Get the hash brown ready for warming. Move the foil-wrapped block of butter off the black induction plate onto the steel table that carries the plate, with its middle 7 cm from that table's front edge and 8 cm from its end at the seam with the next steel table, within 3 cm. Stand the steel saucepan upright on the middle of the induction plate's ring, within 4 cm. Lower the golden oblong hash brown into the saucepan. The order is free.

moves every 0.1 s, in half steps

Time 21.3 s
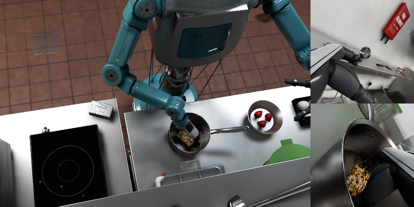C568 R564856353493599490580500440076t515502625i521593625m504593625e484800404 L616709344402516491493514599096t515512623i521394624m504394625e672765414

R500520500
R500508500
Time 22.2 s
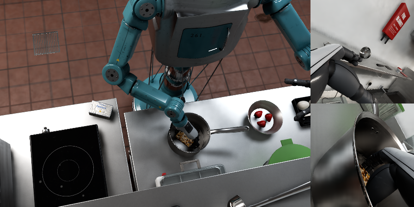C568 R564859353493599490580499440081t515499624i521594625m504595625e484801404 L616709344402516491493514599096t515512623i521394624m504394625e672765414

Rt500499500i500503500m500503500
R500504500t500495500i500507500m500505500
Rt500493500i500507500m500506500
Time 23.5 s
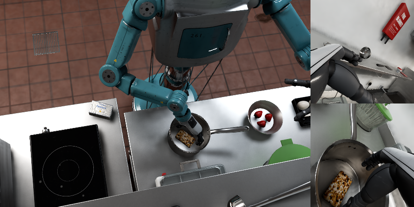C568 R564838353493599490580499440095t515491624i521602625m504602625e481796399 L617709344402516491493514599096t515512623i521394624m504394625e672765414

R500428500e497476472
R500444500
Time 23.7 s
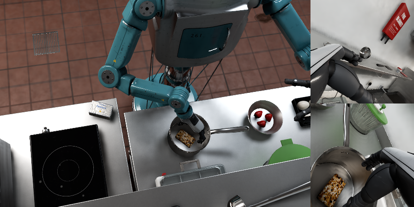C568 R564830353493599490580499440095t515491624i521602625m504602625e481794397 L617709344402516491493514599096t515512623i521394624m504394625e672765414

R500464500
R500482500
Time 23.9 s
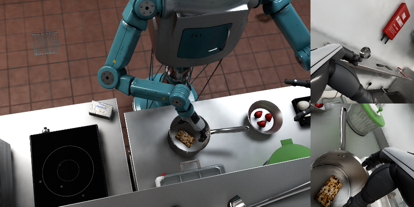C568 R564825353493599490580500440095t515491624i521602625m504602625e481792395 L617709344402516491493514599096t515512623i521394624m504394625e672765414

hold
hold
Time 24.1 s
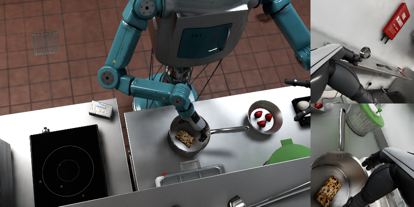C568 R564825353493599490580500440095t515491624i521602625m504602625e481792395 L617709344402516491493514599096t515512623i521394624m504394625e672765414

hold
R488502512499502494500t500506500i500493500m500494500
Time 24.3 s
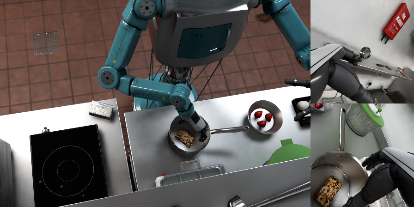C568 R564825353493599490580499440095t515492624i521601625m504602625e481792395 L617709344402516491493514599096t515512623i521394624m504394625e672765414

R473502528495506485500t500512500i500488500m500489500
R455504543489508476500t500512500i500487500m500488500
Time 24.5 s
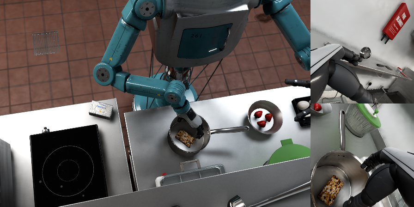C568 R561825356500599488578492438078t516500625i521592625m504594625e476793399 L617709344402516491493514599096t515512623i521394624m504394625e672765414

R445506553488510470500t500511500i500488500m500488500
R444506558488510470500t500512500i500487500m500488500
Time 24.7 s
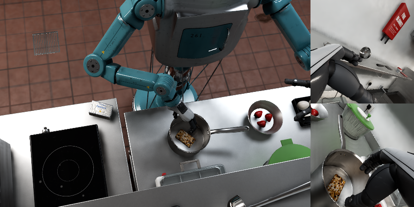C568 R555825362511598483574481436065t516506625i521585625m504587625e466793408 L616709344402516491493514599096t515512623i521394624m504394625e672765414

R449504553488510472500t500512500i500487500m500488500
R461504540491508477500t500511500i500490500m500488500
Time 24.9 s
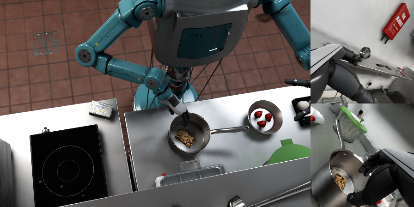C568 R550826367520596479570471434049t515514625i521576625m504579625e457791418 L617709344402516491493514599096t515512623i521394624m504394625e672765414

R475504527495506485500t500509500i500495500m500495500
R486502513t500502500i500497500m500495500
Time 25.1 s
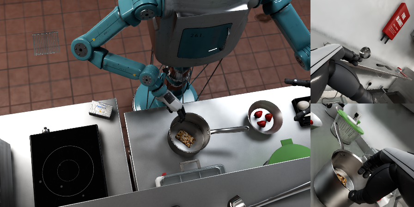C568 R548826370524594477567467433040t515519625i521573625m504575625e453789424 L616709344402516491493514599096t515512623i521394624m504394625e672765414

Rt500503500
R500502500i500498500m500499500
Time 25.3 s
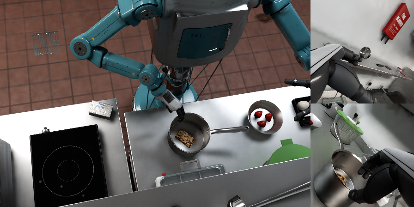C568 R548826370524594477567467433038t516519625i521572625m504573625e452788425 L617709344402516491493514599096t515512623i521394624m504394625e672765414

Rt500507499i500495500m500498500
R500504500t500501500i501500500m500499500
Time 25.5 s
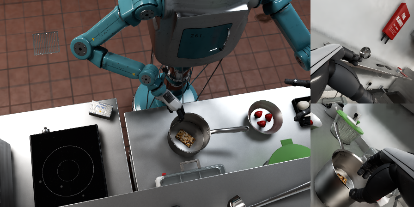C568 R548826370524594477567467433033t516523624i521570625m504573625e452789425 L616709344402516491493514599096t515512623i521394624m504394625e672765414

R500518500t500504500i500498500m500498500
R502534498t500499500i500502500
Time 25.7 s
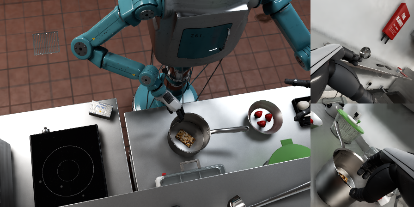C568 R548829370523594477567467433032t516523624i521570625m504572625e453789425 L617709344402516491493514599096t515512623i521394624m504394625e672765414

R504554497
R504568497
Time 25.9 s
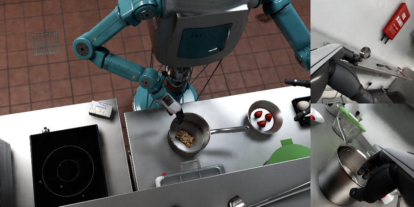C568 R548835369524594477567467433033t515523624i521571625m504571625e454791426 L617709344402516491493514599096t515512623i521394624m504394625e672765414

R504570497
R505564495
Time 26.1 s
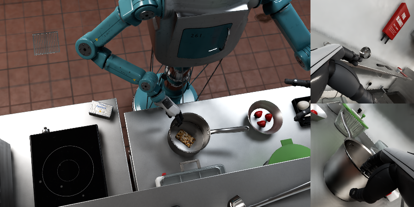C568 R549842369524594477567467433034t515522624i521571625m504571625e456794428 L617709344402516491493514599096t515512623i521394624m504394625e672765414

R506556497
R502548498
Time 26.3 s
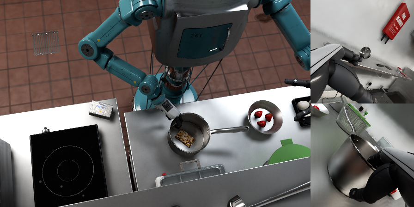C568 R549848369524594477567467433034t515522624i521571625m504571625e458796430 L617709344402516491493514599096t515512623i521394624m504394625e672765414

R500536498
R500524500
